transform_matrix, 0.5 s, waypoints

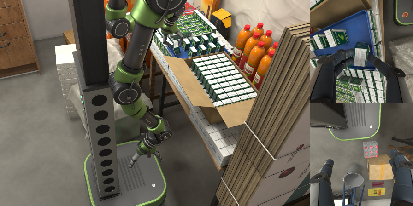R 56 -221 700, 0 0 -100, 100 0 0, 126, tips 0 -75 146, 12 74 147, -12 74 147. L 393 297 970, 37 -10 -92, -89 26 -39, 30, tips 0 23 145, 12 -24 146, -12 -23 147. Base. Camera -231 -987 1976, 26 64 -72, 94 -33 5
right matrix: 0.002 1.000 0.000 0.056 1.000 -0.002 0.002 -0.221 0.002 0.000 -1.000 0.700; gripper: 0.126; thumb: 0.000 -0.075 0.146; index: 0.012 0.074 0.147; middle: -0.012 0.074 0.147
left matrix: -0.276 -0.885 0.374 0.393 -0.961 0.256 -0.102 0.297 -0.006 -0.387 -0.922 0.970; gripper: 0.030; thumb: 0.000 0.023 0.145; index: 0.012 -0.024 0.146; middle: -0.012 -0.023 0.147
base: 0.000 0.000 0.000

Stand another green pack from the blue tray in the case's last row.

right matrix: 0.002 1.000 0.000 0.056 1.000 -0.002 0.003 -0.221 0.003 0.000 -1.000 0.700
left matrix: 0.036 -0.837 0.546 0.395 -0.999 -0.049 -0.008 0.270 0.034 -0.545 -0.838 1.038; gripper: 0.015; thumb: 0.000 0.015 0.143; index: 0.012 -0.018 0.145; middle: -0.012 -0.018 0.144
